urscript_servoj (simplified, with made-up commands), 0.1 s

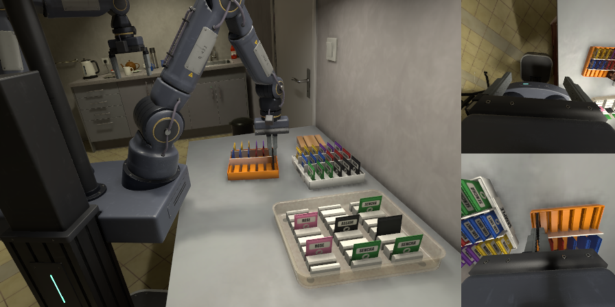R joints 51 18 1 113 -23 36 144, 280 -490 91, 0 0 -100, -4 100 0, 5. L joints -42 23 1 83 -15 88 46, 378 -1 381, 0 0 -100, 0 -100 0, 110. Torso joints 565. Base. Camera -605 -508 500, 89 17 -41, 13 -99 -11
right: servoj([0.8887, 0.3212, 0.0121, 1.9635, -0.3952, 0.6207, 2.5154])
right: rq_move(244)
left: servoj([-0.7336, 0.4066, 0.0246, 1.4545, -0.2618, 1.5291, 0.8013])
left: rq_move(0)
set_torso([0.565])
set_base([0.000, 0.000, 0.0000])

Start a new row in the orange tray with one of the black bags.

right: servoj([0.8871, 0.3559, -0.0010, 1.9675, -0.4072, 0.5801, 2.5234])
right: rq_move(242)
set_base([0.000, 0.000, 0.0003])
